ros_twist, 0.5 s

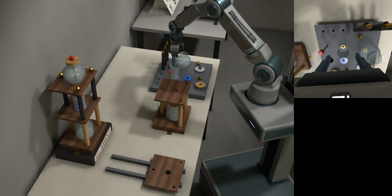R 356 -482 128, 0 -1 -100, -47 -88 0, 80. Base. Camera 944 1205 1325, -18 -75 -64, -97 25 -2

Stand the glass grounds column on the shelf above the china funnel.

twist: {linear: {x: 0.001, y: 0.000, z: -0.020}, angular: {x: 0.00, y: 0.00, z: 0.00}}
gripper: {position: 0.080}
cmd_vel: {linear: {x: 0.000, y: 0.000}, angular: {z: 0.000}}
